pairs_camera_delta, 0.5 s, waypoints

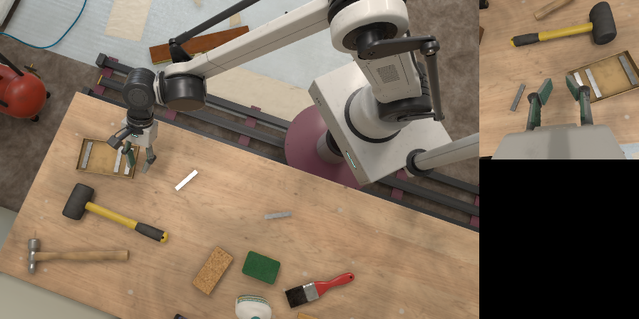R -282 17 928, -22 72 66, -94 -34 6, 31. Camera 987, 1 -18 -98

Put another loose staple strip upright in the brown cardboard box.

position x=+193 y=+65 z=-19 rotation rx=-0.1 ry=+4.9 rz=+26.2 grip=+2
